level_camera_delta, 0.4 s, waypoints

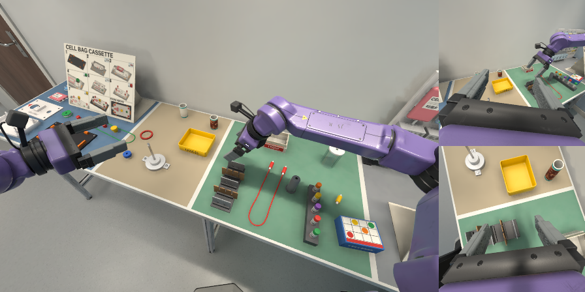R 53 477 426, -41 86 30, 45 -9 89, 94. L -260 321 328, 72 16 67, 66 13 -74, 94. Base. Camera 623, 0 75 66, 100 0 0

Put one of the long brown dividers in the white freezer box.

R491513469485492492500 L500500500500500500500
